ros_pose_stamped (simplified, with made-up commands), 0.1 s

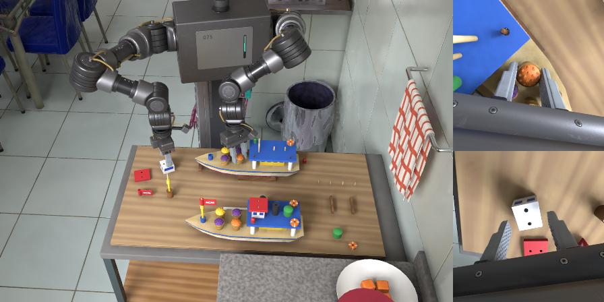R 412 -270 72, 0 0 -100, 97 26 0, 55. L 472 -3 90, 18 8 -98, 39 -92 0, 32. Base. Camera 1683 -233 1328, -71 11 -70, 16 99 -1
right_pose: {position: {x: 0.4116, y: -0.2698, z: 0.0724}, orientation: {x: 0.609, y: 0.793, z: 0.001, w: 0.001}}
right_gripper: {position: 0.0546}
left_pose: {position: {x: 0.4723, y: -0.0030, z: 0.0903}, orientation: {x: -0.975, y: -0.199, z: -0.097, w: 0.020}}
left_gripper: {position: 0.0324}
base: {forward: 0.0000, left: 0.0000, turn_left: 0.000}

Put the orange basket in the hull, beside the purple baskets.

right_pose: {position: {x: 0.4117, y: -0.2699, z: 0.0723}, orientation: {x: 0.609, y: 0.793, z: 0.001, w: 0.001}}
left_pose: {position: {x: 0.4725, y: -0.0031, z: 0.0834}, orientation: {x: -0.975, y: -0.199, z: -0.097, w: 0.019}}
left_gripper: {position: 0.0002}
